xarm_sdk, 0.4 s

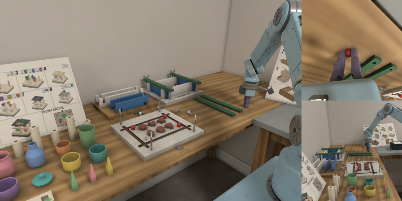R 476 -418 817, 0 0 -100, -71 70 0, 14. Camera -42 525 1251, 75 -53 -39, -58 -82 -1
arm.set_servo_cartesian([476.1, -418.1, 817.0, -180.0, -0.1, -134.8])
arm.set_gripper_position(171)

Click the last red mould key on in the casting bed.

arm.set_servo_cartesian([477.8, -379.8, 848.2, -179.9, -0.1, -132.9])
arm.set_gripper_position(0)
